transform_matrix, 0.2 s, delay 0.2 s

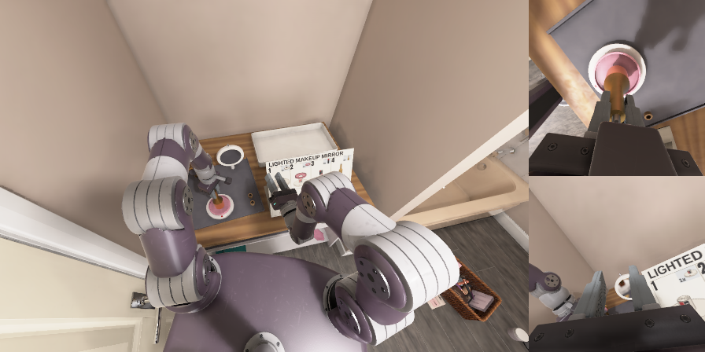R 440 32 330, 86 51 9, 50 -77 -39, 36. L 442 296 149, 0 -1 -100, 96 -28 0, 21. Base. Camera 15 11 933, 58 7 -81, 13 -99 0
right matrix: 0.127 0.497 0.858 0.440 -0.382 -0.774 0.505 0.032 0.915 -0.392 0.091 0.330; gripper: 0.036
left matrix: 0.276 0.961 0.002 0.442 0.961 -0.276 -0.007 0.296 -0.006 0.003 -1.000 0.149; gripper: 0.021
base: 0.000 0.000 0.000

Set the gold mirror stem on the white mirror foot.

left matrix: 0.906 0.423 0.003 0.443 0.423 -0.906 -0.006 0.296 0.000 0.007 -1.000 0.149; gripper: 0.011
